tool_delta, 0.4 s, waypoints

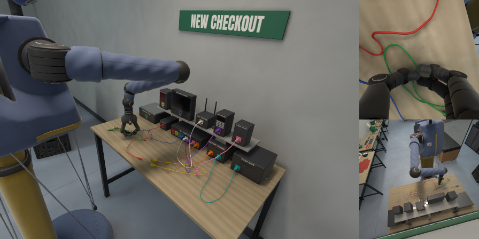R -323 759 1217, 0 100 1, -97 0 -26, 0, tips 0 -9 159, 15 5 160, -15 5 160. Base. Camera 787, 3 45 89, 100 -6 0

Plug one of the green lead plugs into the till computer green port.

R505500521500500500500t500506496i500496497m500495497 B500500500
